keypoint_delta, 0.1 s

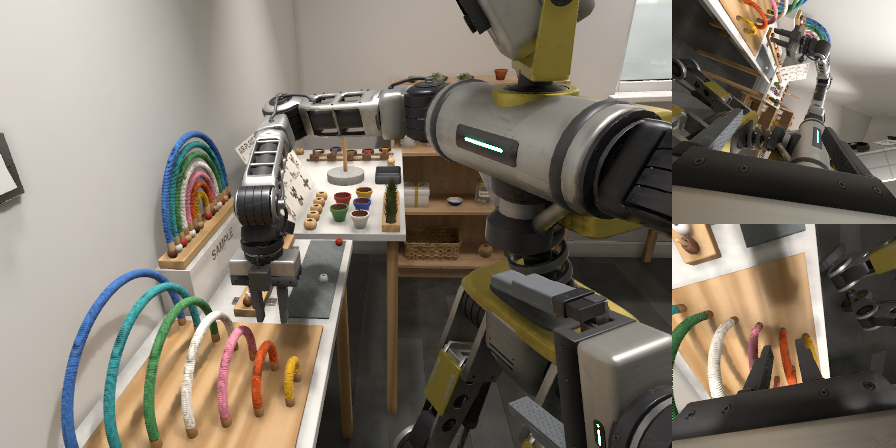R -136 464 644, 0 100 0, 99 0 -12, 31. L 141 258 295, -27 25 93, -15 -96 22, 110. Base. Camera 587, -2 42 91, 100 5 0

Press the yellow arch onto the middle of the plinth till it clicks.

R522501456500500500500500500 L500500500500500500500500500 B500500500
